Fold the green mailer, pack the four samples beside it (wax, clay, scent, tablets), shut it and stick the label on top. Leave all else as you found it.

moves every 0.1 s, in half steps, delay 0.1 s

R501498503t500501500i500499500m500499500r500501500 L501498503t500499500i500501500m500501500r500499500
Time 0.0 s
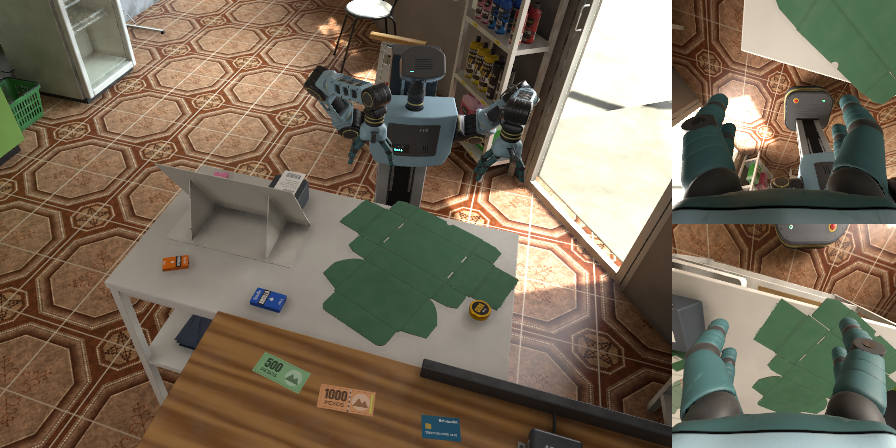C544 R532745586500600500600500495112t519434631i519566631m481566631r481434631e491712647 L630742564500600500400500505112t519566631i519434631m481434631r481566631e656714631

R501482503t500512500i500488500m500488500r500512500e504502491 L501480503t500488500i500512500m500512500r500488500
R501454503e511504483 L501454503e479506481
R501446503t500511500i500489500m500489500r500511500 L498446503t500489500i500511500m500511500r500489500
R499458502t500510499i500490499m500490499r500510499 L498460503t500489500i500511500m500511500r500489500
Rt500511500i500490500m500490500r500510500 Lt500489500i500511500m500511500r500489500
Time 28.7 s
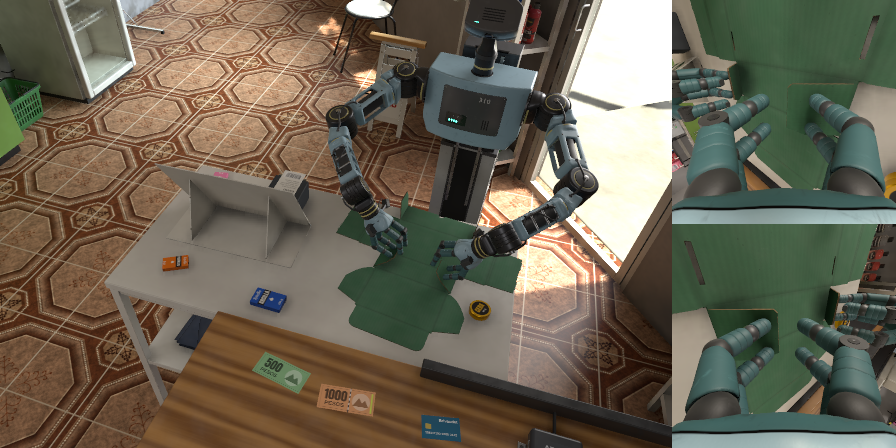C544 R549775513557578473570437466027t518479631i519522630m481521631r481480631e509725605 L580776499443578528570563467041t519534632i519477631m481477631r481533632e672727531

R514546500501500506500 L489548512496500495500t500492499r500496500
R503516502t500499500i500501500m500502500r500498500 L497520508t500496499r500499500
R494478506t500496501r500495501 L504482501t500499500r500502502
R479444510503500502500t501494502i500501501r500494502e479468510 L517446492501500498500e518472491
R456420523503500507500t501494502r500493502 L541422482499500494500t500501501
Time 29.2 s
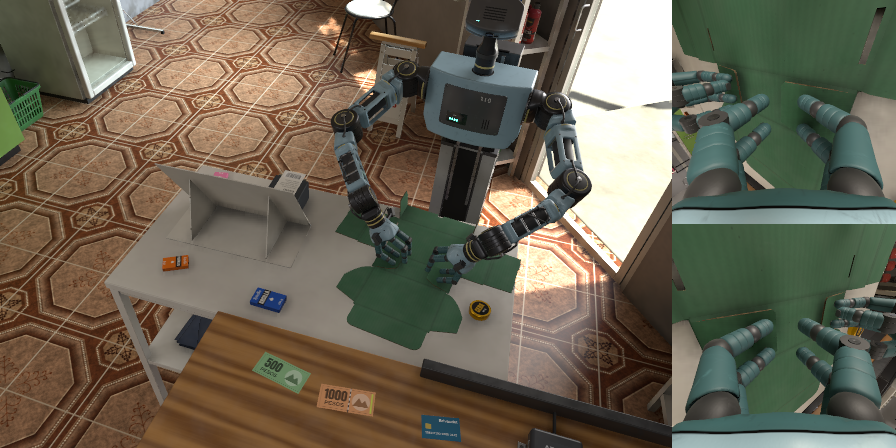C544 R552782513554580474572440465025t518481630i519522631m481523631r481481630e512727602 L578782501447581525573559465028t518522630i519477631m481477631r481523630e669729531

R435416536505500511500t500498501r500498501 L567416475495500489500
R421434546506500516500t500501500 L586434466493500486500r500499500
R418452544509500516500 L585452463492500483500r500497499
R439474529508500513500 L561474471
R467488517 L533488483r500497499
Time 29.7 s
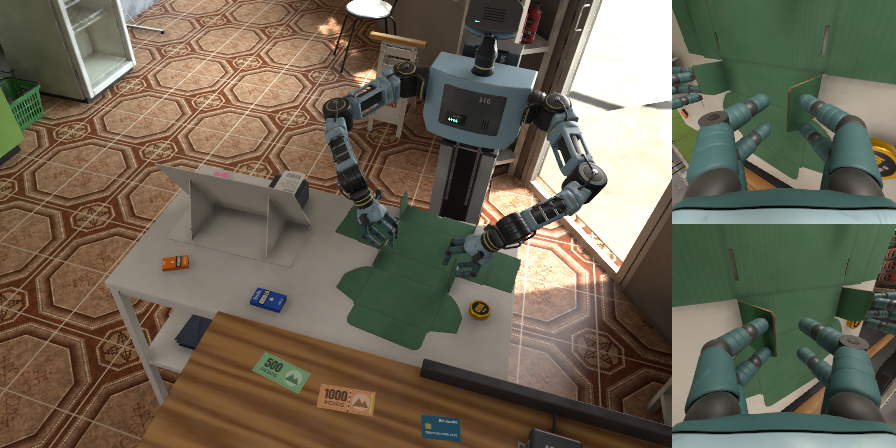C544 R539768519547585477577447463030t519476631i519523631m481523631r481476632e505719608 L590769495452585522577553463030t518523631i519477631m481477631r481526632e677722529

hold
hold
hold
hold
R479498534 L540498505498500499500
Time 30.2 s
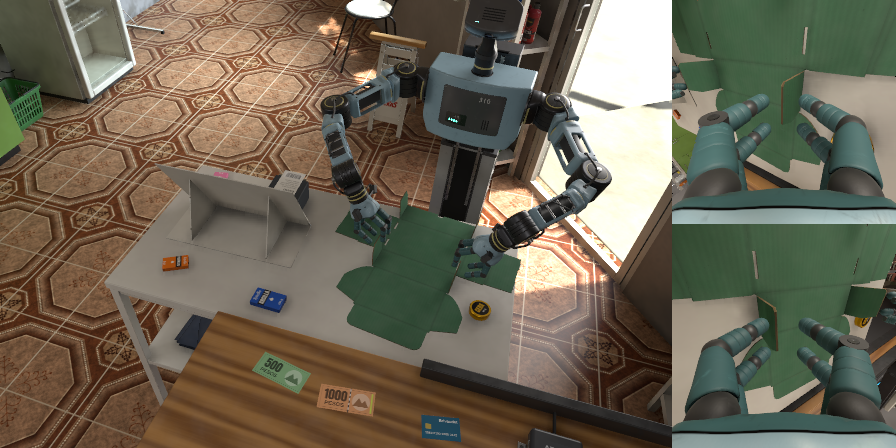C544 R535767521545587479578450462030t519477631i519523631m481523631r481476632e504717609 L594768493455587522578550463030t518523631i519477631m481477631r481523631e679720529

R458496566499500502500 L578496509
R439494594e457488589 L610494511499500497500e591488518
R436494606501500503500 L620494515499502497500e593486524
R440508607 L619508520499502497500
R447524607503500502500 L614526524499502497500
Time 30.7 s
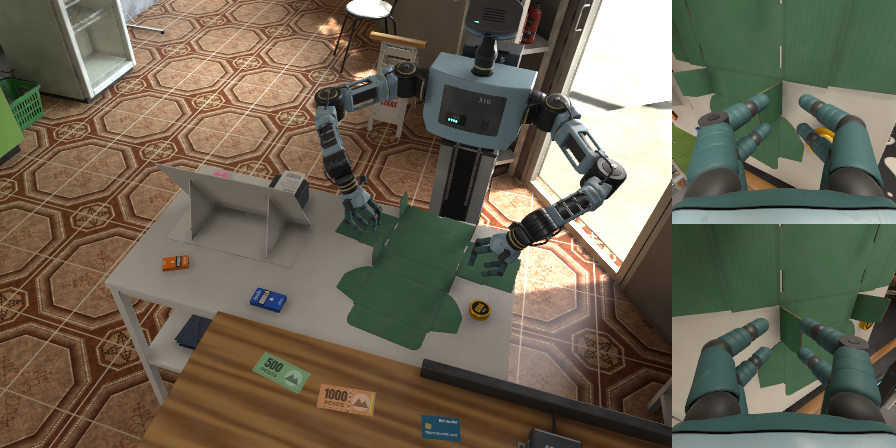C544 R527766533544587478579451462030t519477631i519523631m481523631r481476632e498716622 L608767494456587521579549462030t518523631i519477631m481477631r481523631e692719532

R456540605503500502500 L609542528501500496500
R460550606504500505500 L606548533499500494500
R465554606 L605552534
R468552601502500504500 L599550535498502496500
R477536574 L571538526
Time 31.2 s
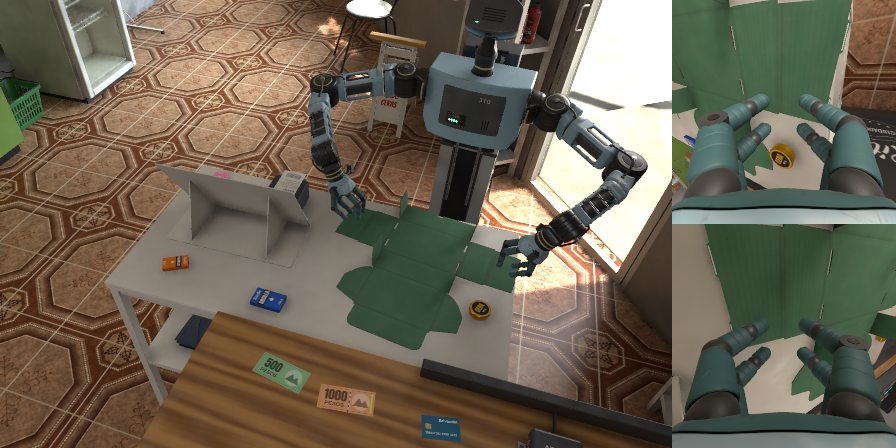C544 R517774554541589479580454461030t519477631i519523631m481523631r481476632e494715642 L630774499458589520580546462030t518523631i519477631m481477631r481523631e709718541

R487520542
L514508504501500498500
hold
hold
L501498503
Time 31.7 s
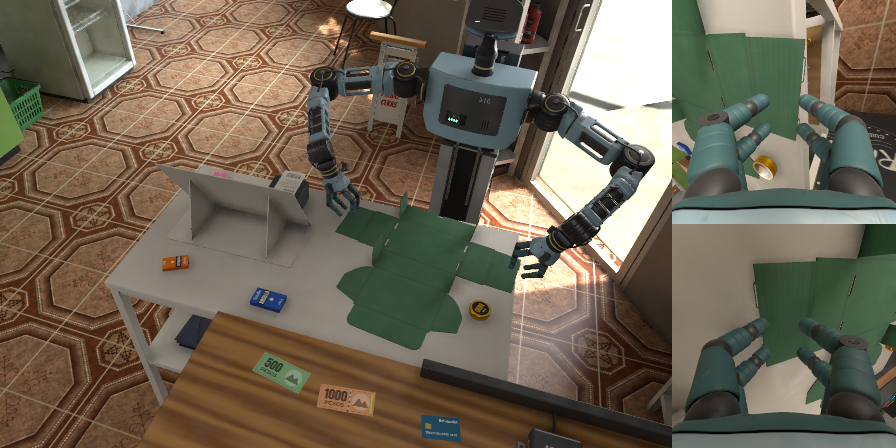C544 R514779563541589480580454461030t519477631i519523631m481523631r481476632e494714649 L639779502459589520580545461030t518523631i519477631m481477631r481523631e715718546

hold
hold
L501498503
hold
hold
hold
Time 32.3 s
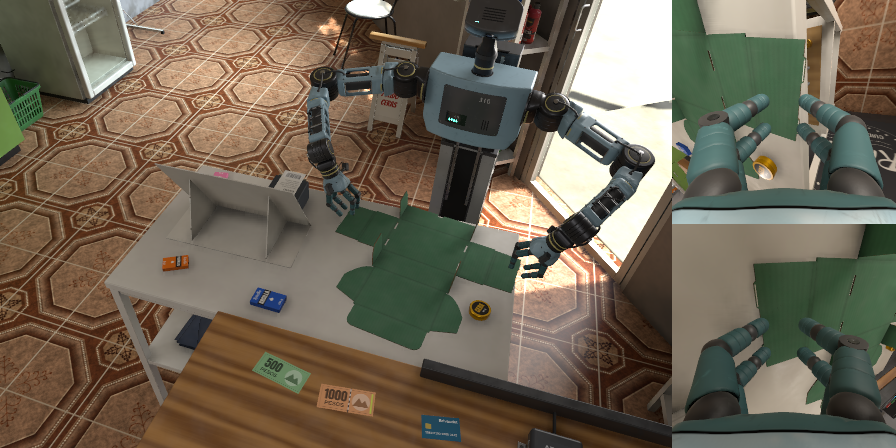C544 R514779563541589480580455461030t519477631i519523631m481523631r481476632e494714649 L639779502459589520580545461030t518523631i519477631m481477631r481523631e715718546

R502512501 L501512503
R502526501 L501526503
R501540503 L502540504
R502542501500498500500 L499540504
R512530496 L492530509
R523514491499500497500 L481514514501500503500
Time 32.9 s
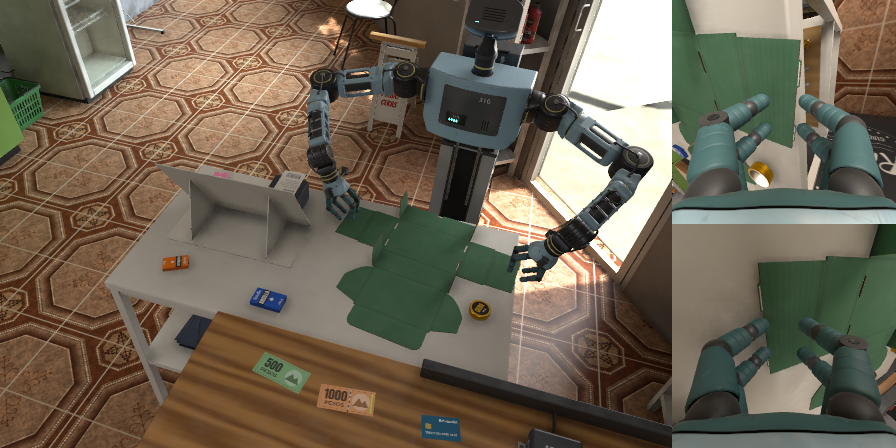C544 R514784563541589480580455461030t519477631i519523631m481523631r481476632e494716648 L639784503459589520580545461030t518523631i519477631m481477631r481523631e714719545

R522508493499500497500r500499500 L482504512
R515506496t500498500
Rr500499500 L492500504
Lt500497499
Lr500497499
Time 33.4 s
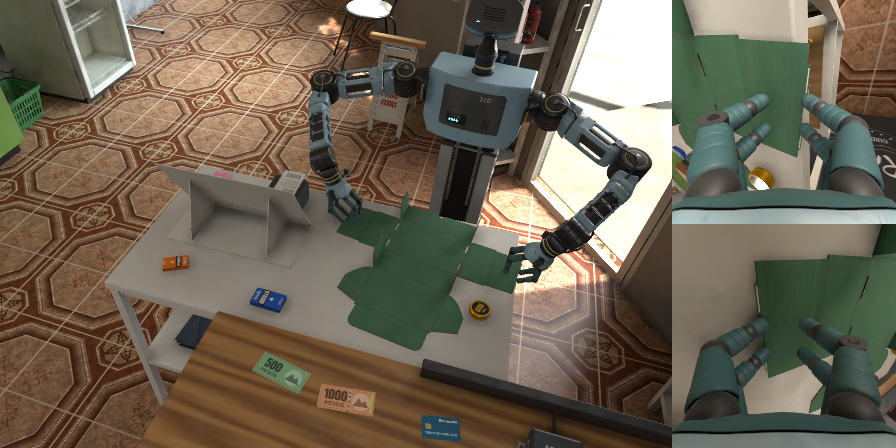C544 R516785562541589480580454461031t519476631i519523631m481523631r481476631e494717647 L637786504459589520580546461032t518526632i519477631m481477631r481525632e714720545

Rr500501501 Lt500496499r500496499
R508502498498500496500t500501501 L493496503501500503500
R507492500497500493500 L495484504502500504500t500495499r500495499
R510480499497500491500r500502501 L493472503504500508500
R511466498495498489500t499503501 L491460506505500511500t500494499r500494499
R514454497493498488500t499504500r500505500 L487452508505500511500
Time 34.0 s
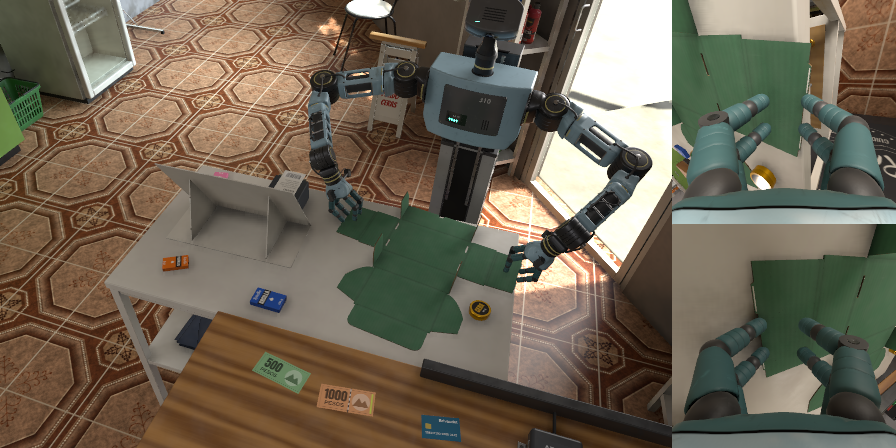C544 R516784562542588479579453461033t519474632i519523631m481523631r481474632e494716647 L637784504458588521580547462032t519525631i519477631m481477631r481525631e714720545

R522444493493500488500t499506499r500507499 L481444514505500513500t500494499
R532442488493500486500t500508498r500509498 L471442519507500514500t500493499r500493499
R545442480492500483500t500509498r500510499 L458442523508500517500
R559448472490498479500t500511498r500511498e499494487 L444448530509500518500e493496493
R574458465490498479500t500512498r500512498 L433460535511500519500e488498489
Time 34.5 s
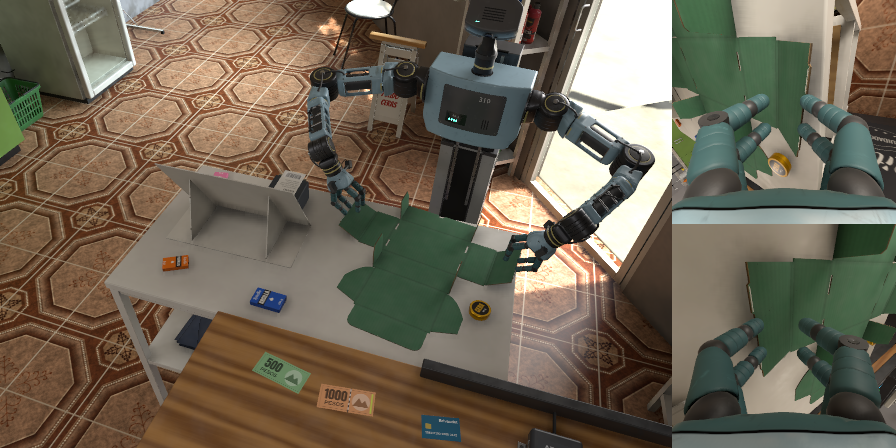C544 R519773561548585476576447463035t518471632i519523631m481523631r481471632e494714649 L634773506451584523576554464030t518523631i519477631m481477631r481523631e715718546

R584476460490500479500t500511498r500512498 L425478536511500519500
R579484461491500482500t500501499r500502499 L426486535509500518500t500500501r500501500
R566490474491500484500t500496500r500496500 L439490534507500514500t500503501r500503501
R542496487495500489500t500494501 L461494526t500504501r500504501
R503494502 L498492506t500504500
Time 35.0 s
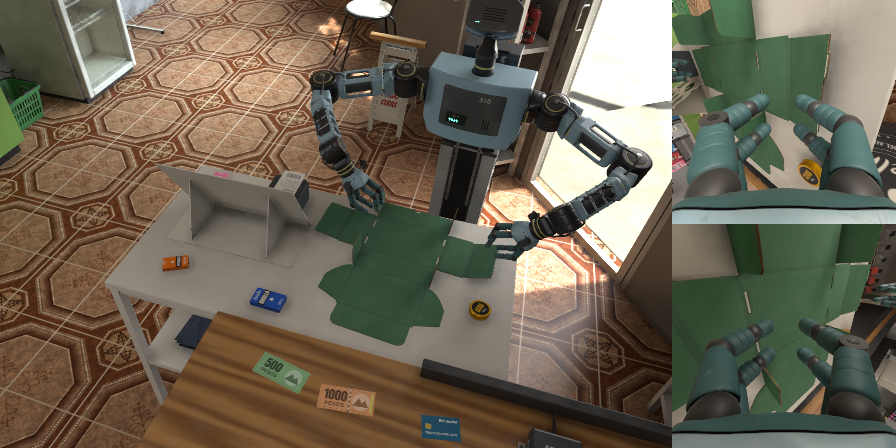C544 R534767553558576472569435467026t518481630i519523631m481523631r481481630e494715644 L619768512442576528569565468026t518519631i519477631m481477631r481520630e712719543

R463490519 L539490485499500502500
R434490533501500503500 L570490468497500498500
R419496542503500507500 L584498460496500495500
R417512545503500509500 L586512461496500492500
R419532542505500511500 L581534463495500489500
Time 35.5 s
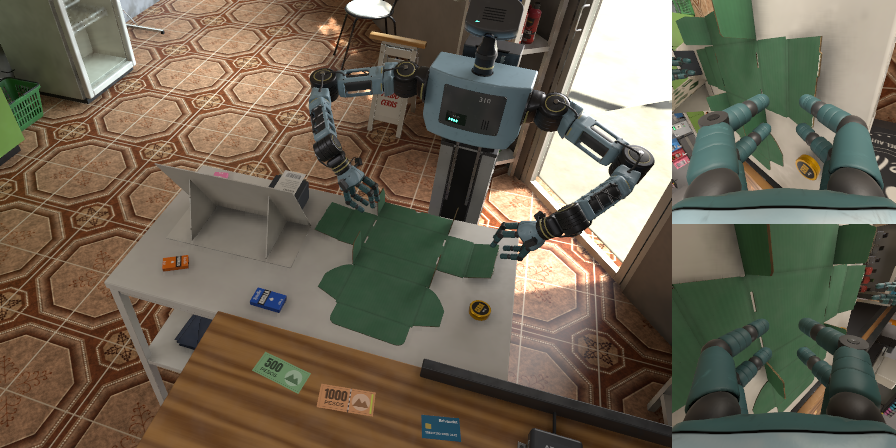C544 R528766556559575471568434467030t518477631i519523631m481523631r481478631e494714648 L626766509441576528568566467030t518523631i519477631m481477631r481522631e715718546

R436540534 L565538471
R461530522504500505500 L541528482
R483514510
hold
hold
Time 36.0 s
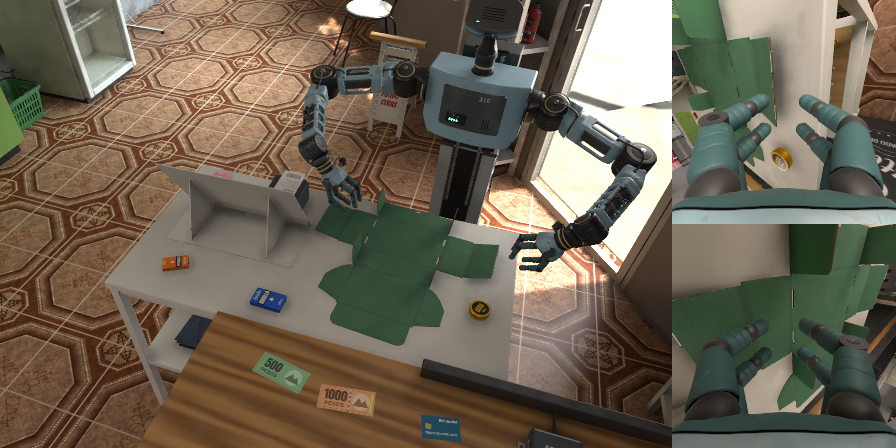C544 R516772562556579473571438466030t518477631i519523631m481523631r481478631e494714652 L638772504444579527571562466030t518523631i519477631m481477631r481522631e717717548

hold
hold
hold
L499500502
hold
L500500500
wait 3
R472504503505496513500 L511508498495500489500
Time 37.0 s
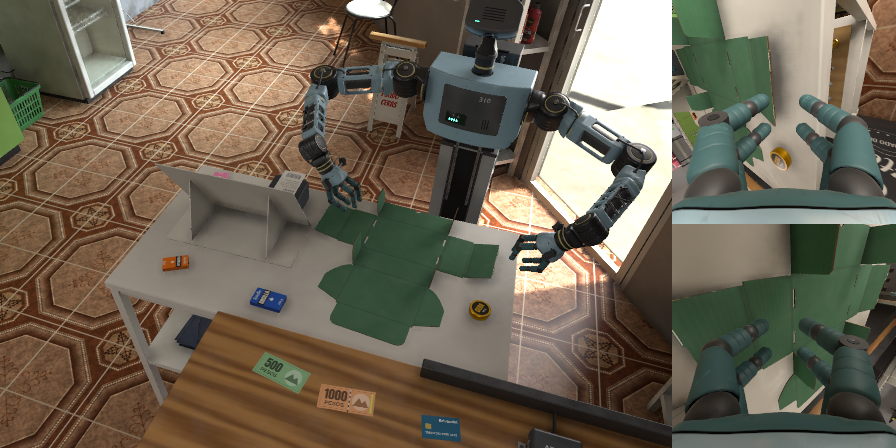C544 R516772562555579473571439465030t518477631i519523631m481523631r481478631e494714652 L638772503444579527571562466030t518523631i519477631m481477631r481522631e717717547

R442510504513494528500 L521514495492498480500
R418516503518492538500 L522520493490498479500
R413520504520492542500 L515522496491498484500
R421532507516492537500 L506524499
R436544510512494529500e499502473 L501522503498500496500
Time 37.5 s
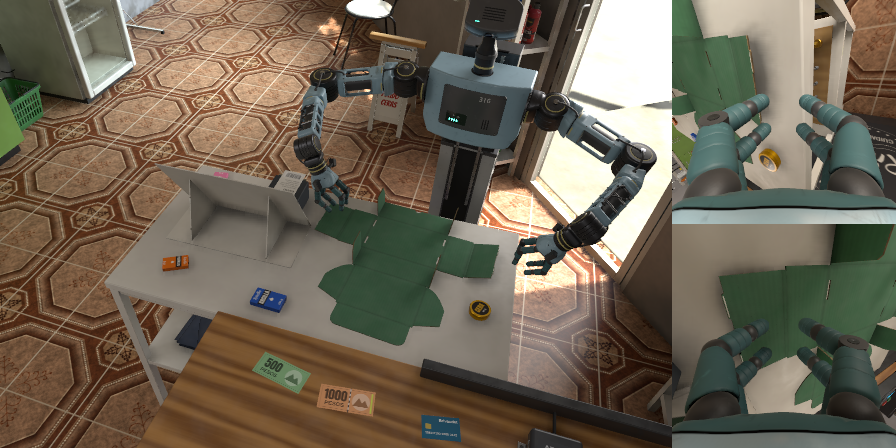C544 R503775563540590483583457464030t518477631i519523631m481523631r481478631e494714648 L641776502453585522577552464030t518523631i519477631m481477631r481522631e717717547

R458554508507498519500 L498516503
R482556505
R507540500501500503500
R528522497498502496500
R547506495497502491500
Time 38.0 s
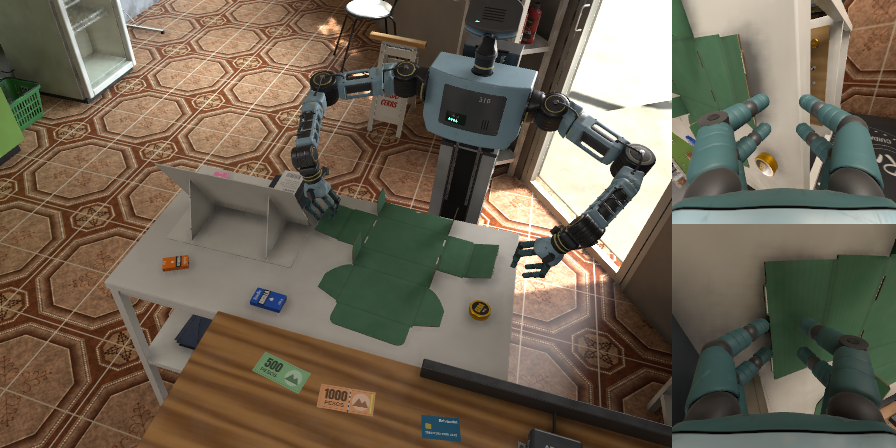C544 R497784563531594487587467464030t518477631i519523631m481523631r481478631e494715644 L640778502454586522578551464030t518523631i519477631m481477631r481522631e716718547

R555498496495504487500
R558496496493504486500r500499501
R558496496493506486500
R560498497495506487500
R557498497495504487500
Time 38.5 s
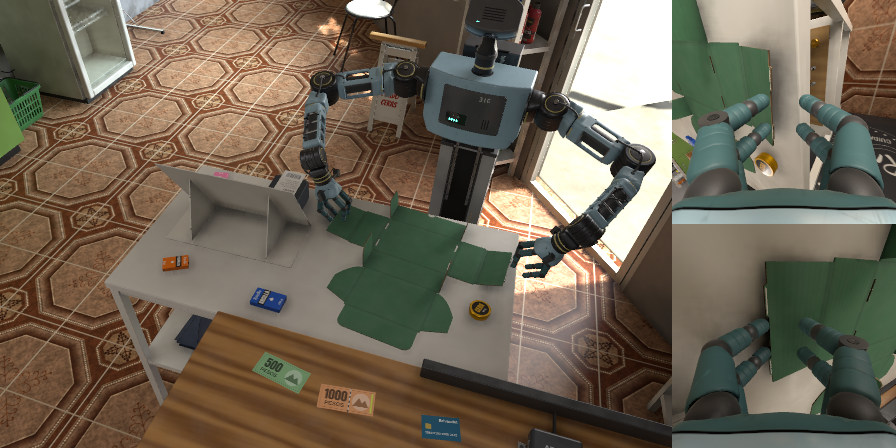C544 R508784562538591483583458463030t518477631i519523631m481523631r481476631e494716645 L640778502454586522578551464030t518523631i519477631m481477631r481522631e716718547

R542498499
Rr500501500
hold
hold
Rr500501499
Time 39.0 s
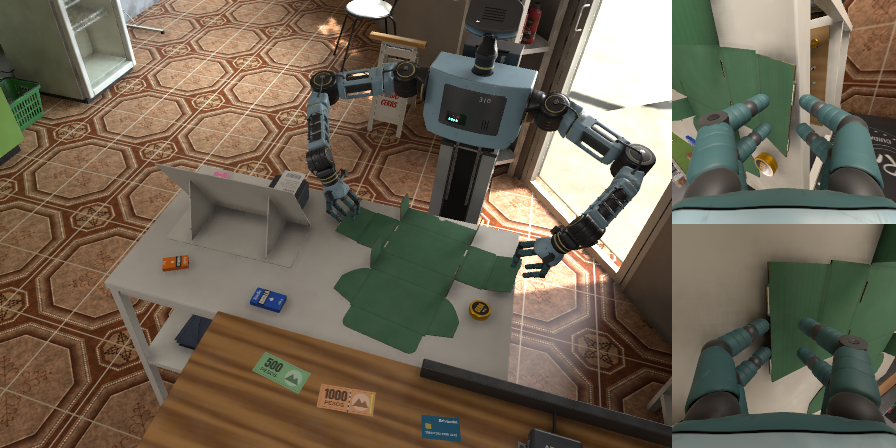C544 R514784562542589481580454463030t518477631i519523631m481523631r481477632e494717647 L640778502454586522578551464030t518523631i519477631m481477631r481522631e716718547

hold
R502498501500502500500 L498498496500502500500
R504498501498504499500 L488496485500504500500
R506498499 L480496479500506500500e471506475
R507498497498504499500 L475498480500506500500e467506473
R507498497500504500500 L475502490
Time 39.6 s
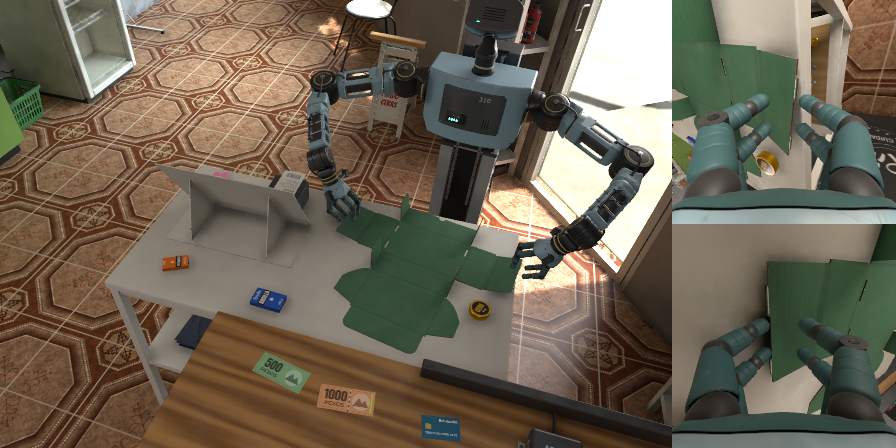C544 R515784561542588480579453461030t518477631i519523631m481523631r481477631e494717647 L639778500454586523577551462030t518523631i519477631m481477631r481522631e714719545

R508498498500506500500 L477506502
R507498500 L481506507
hold
hold
Lt500498500
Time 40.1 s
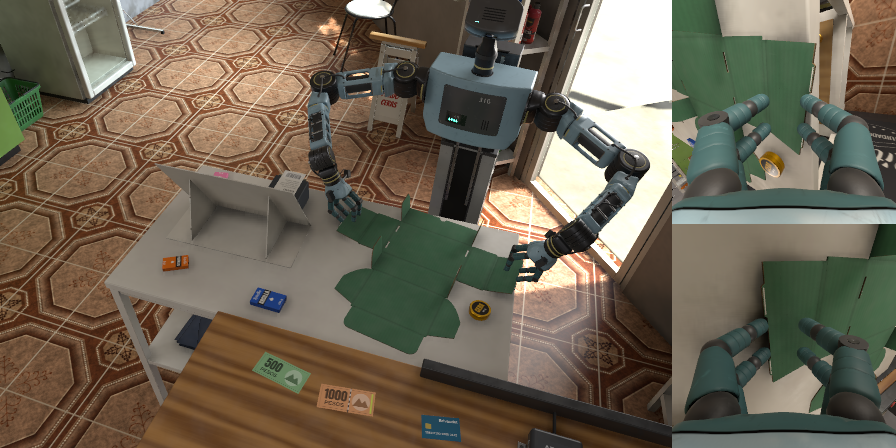C544 R516784561542588479578453459031t518476631i519523631m481523631r481476631e494717647 L635779499455586523577551461031t518525631i519477631m481477631r481524631e711719543

Rt501502500
Rr500502501 Lt500497500
Lr500498499
R507498497t500502499r500503500 L495498504r500497499
R509496497498500499500 L493496503t500496499
R511488495t500503499 L492494504501502503500t500495499
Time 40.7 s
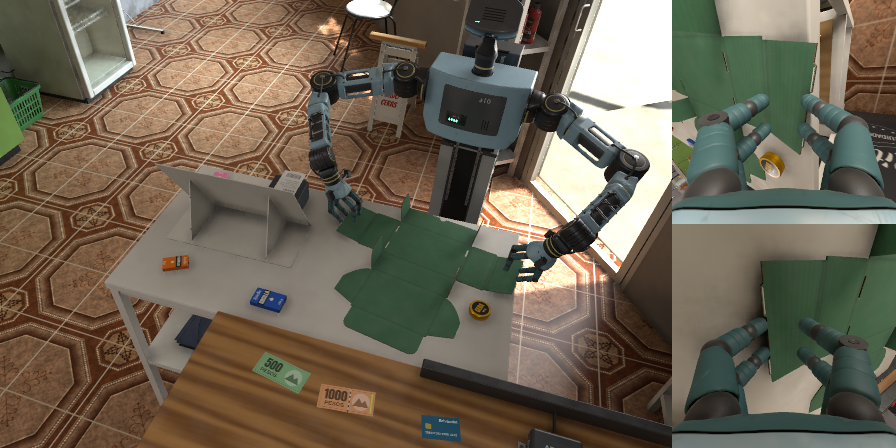C544 R516784561542588479578453459031t519475631i519523631m481523631r481475632e494717647 L635779499455586523577551461032t519525632i519477631m481477631r481524631e711720542

R511482495498500496500r500504499 L492492504
R509474497496500495500 L494490506
R508470498496500495500r500500499 L496486507501500503500t500498500r500500501
R511466498496500492500r500499500 L494482506
R512462496496500492500 L493478507502500504500t500499500r500501500
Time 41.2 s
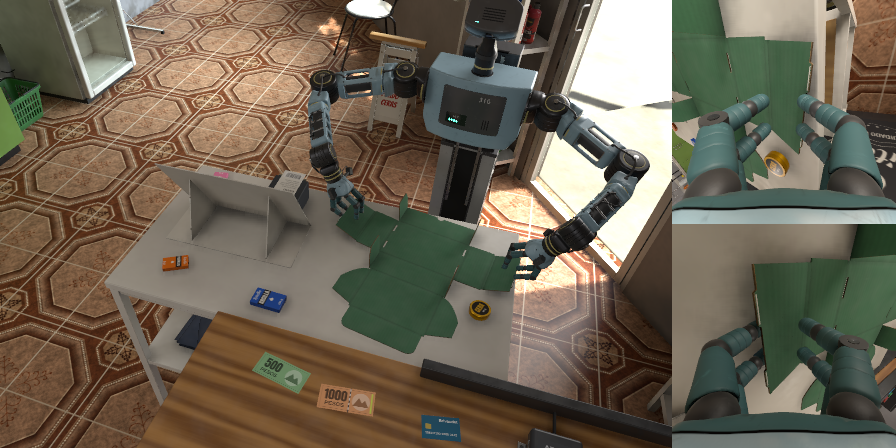C544 R518780560544587477577450460029t519478631i519523631m481523631r481478631e494716647 L633777500454585524576552460027t519521631i519477631m481477631r481522631e711719542

R517460492495500489500t500499500 L488474507503500507500t500502500
R520460492495500489500 L486474510504500508500t500503500
R519470493496500492500 L490480508
L494488506
hold
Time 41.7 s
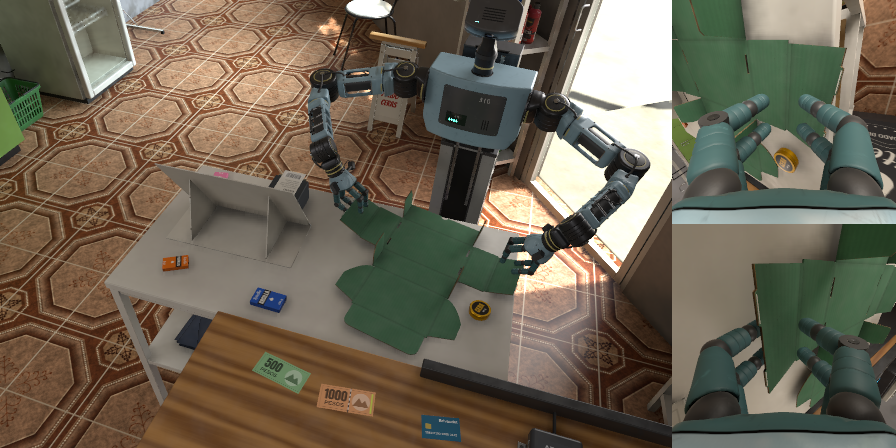C544 R521773558549583474574445461030t519477631i519523631m481523631r481477631e494715648 L631773501451583526574555461029t519523631i519477631m481477631r481523631e711719542

hold
hold
hold
R498510503497500493500t500504500i500495499m500496500r500505500 L523506487503500507500t500496500i500505500m500505500r500496500
R497520505493502486500 L544514474507500512500
R494530506491502482500i500496500 L561524464509500518500t500496500r500496500
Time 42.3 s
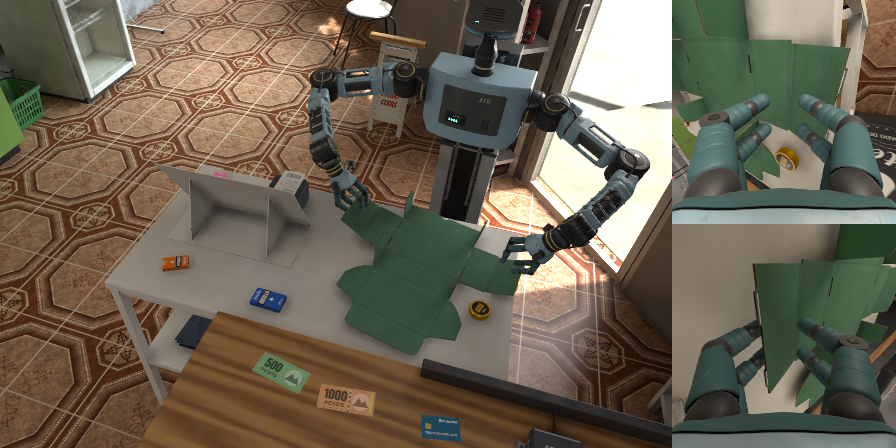C544 R521773558551582473573443462026t519479631i519521631m481522631r481478631e494715648 L632772500450582527573557462026t519521631i519479631m481479631r481522631e711719542

R496532507489502481500t500504499i500492498m500493499r500508498 L559534465512502522500t500497499i500506498m500506498r500494498
R493532507490502483500t500516494i500475489m500476490r500525489e501504503 L548548472514502529500t500489496i500518493m500518493r500482494
R493530507490500483500t500525488i500463478m500464479r500537478e502508501 L530558484515500532500t500496499i500506498m500506498r500494498
R491526506490500483500t500497502i500506502m500505502r500494502e501508498 L506548499512500525500t500491497i500513495m500513495r500488495
R490526508491500484500t500490504i500514505m500513505r500488504 L485530512507500514500t500506503i500490504m500490504r500509504
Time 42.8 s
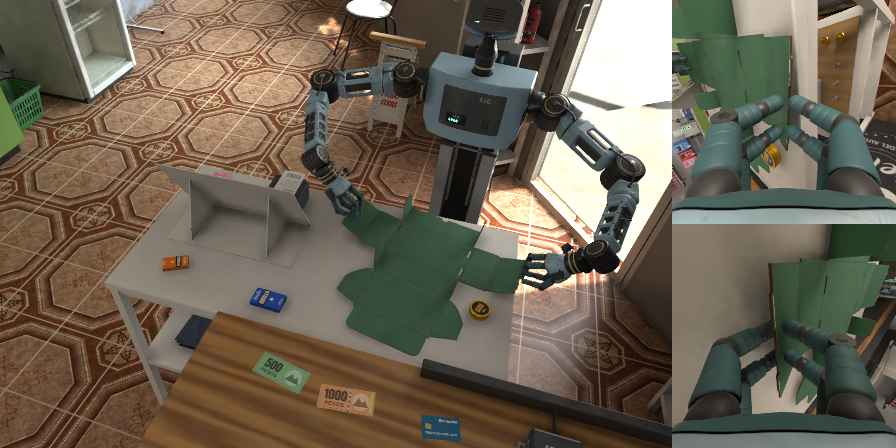C544 R520779559561573467564431466000t519491627i519505626m481506626r481492627e494717650 L641781494436569534561573468005t519513629i519492627m481492627r481509628e709724543

R492522509493500486500t500488505i500517506m500516506r500486505 L473512518503500507500r500509504
R496516507495500489500t500494502i500510503m500509503 L477504516
Rt500499501i500502501m500502501r500498501
Rt500502499r500502499
hold
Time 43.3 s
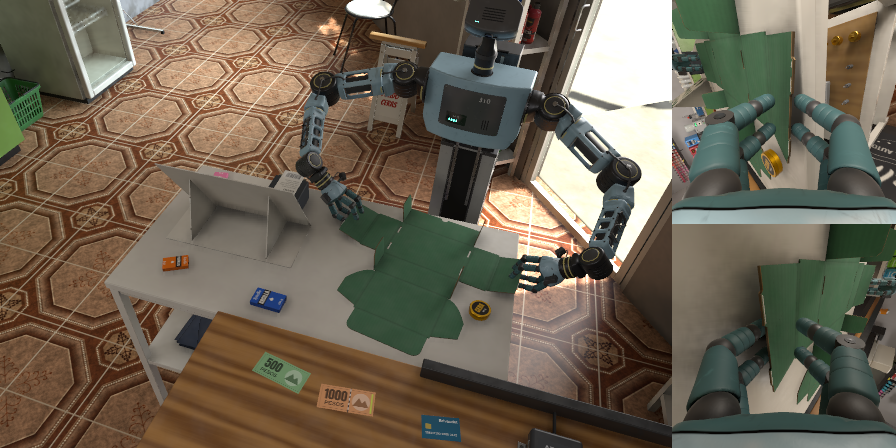C544 R519783559566566465558425469023t519481632i519520632m481520632r481479632e495719649 L637784497433565536557576469019t519518631i519483631m481482631r481517631e708727543

hold
R501502503498500499500 L495500504
R498506503498500496500 L490500508
R497506505 L488500507502500501500
R498504503
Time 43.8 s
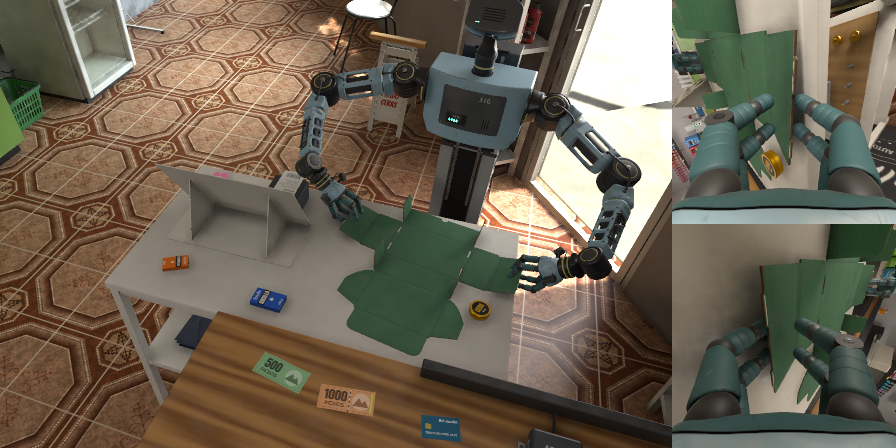C544 R519783559567565464557424469020t519482631i519519632m481519632r481482631e495719649 L636784497433565536557576469020t519518631i519482631m481482631r481518631e708727543

hold
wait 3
Rt500503500i500495499m500495499r500503500 Lt500496500i500504500m500504500r500496500
Rt500504500i500494499m500494499r500505500 Lt500494500i500505500m500505500r500495500
Rt500504500 Li500505500m500505500r500495500
Rt500504500i500495500m500495500r500505500 Lt500494500i500505500m500505500r500495500
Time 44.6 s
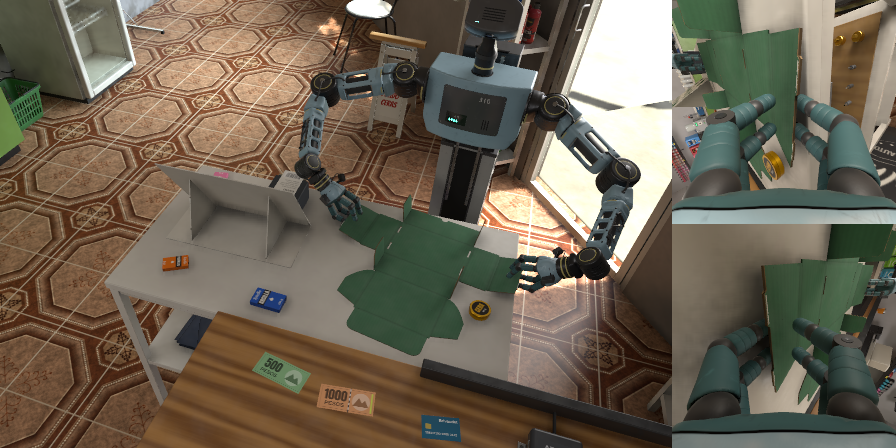C544 R518784560568564464557423469015t519484631i519516631m481516631r481484631e495720649 L636784497433564536557577470014t519515631i519484631m481484631r481515631e707727542

Rt500504500i500496500m500496500r500505500 Lt500494500i500505500m500505500r500495500
Rt500505500i500496500m500496500r500505500 Lt500494500i500505500m500505500r500495500
Rt500505500i500495500m500496500r500505500 Lt500494500i500505500m500505500r500495500
Rt500505500m500496500r500505500 Lt500499500i500505500m500505500r500495500
Rt499500500i500496500m500496500r500505500 Lt500493497i500509496m500509496r500491496
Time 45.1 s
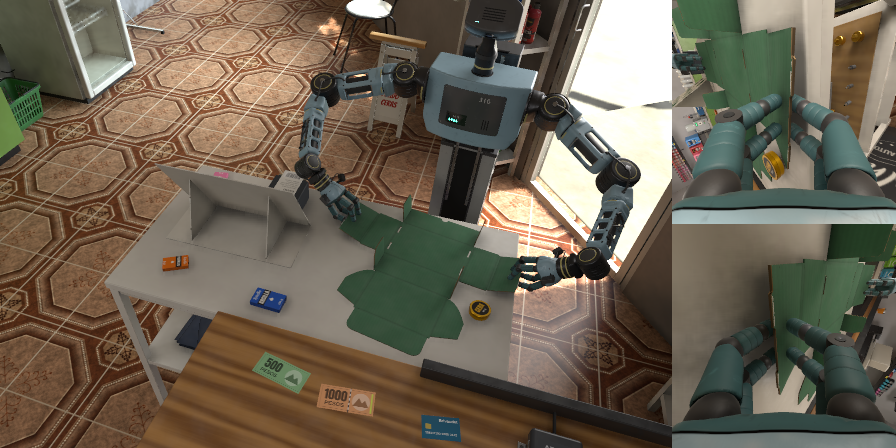C544 R518784560568564464557423469003t519490631i519509631m481510631r481490631e495720649 L636784497433564536557577470001t519508632i519491631m481490631r481509631e707727542

Rt500506497i500492496m500492496r500509496 Lt500486492i500520489m500520489r500480489
Rt500513493i500480489m500480489r500520489 Lt500478487i500529480m500529480r500471480
Rt500520488i500471481m500471481r500529480 Lr500471480
Lr500472481
R501500503t500518490
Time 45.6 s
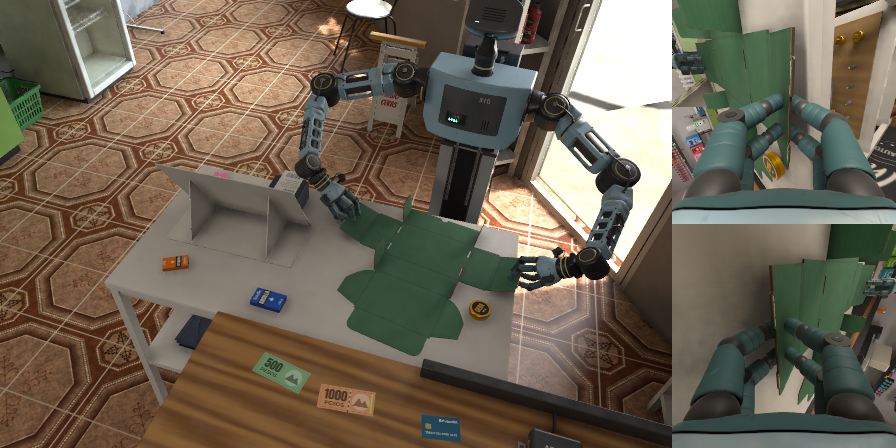C544 R519784559568564464557423470000t519492630i519507630m481507630r481493631e495720649 L635784497432564536557577470000t519506631i519493630m481493630r481506631e707727542

R502500501
R502502501
R503502499
R501502498
R504502498
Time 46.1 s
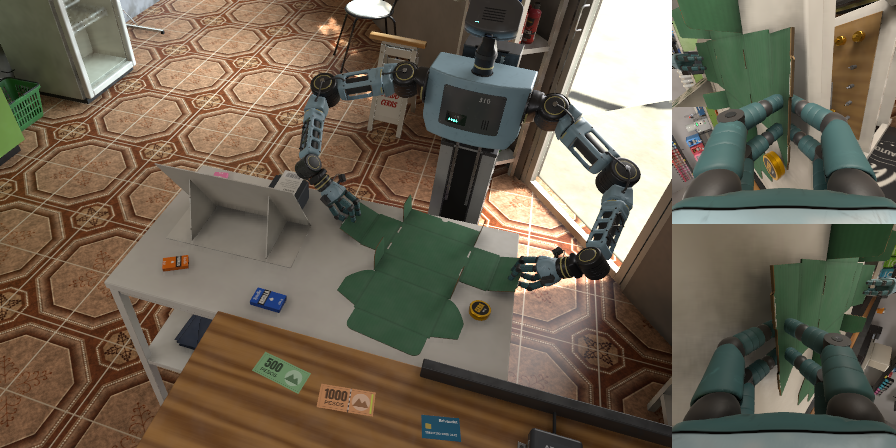C544 R519784559568564464556423470000t519493630i519506630m481507630r481493630e495720649 L635784497432564536557577470000t519506631i519493630m481493630r481506631e707727542

hold
hold
R502500501
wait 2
R508486498503498509500 L494490506492498487500
R516474494508496520500 L489480509485496476500
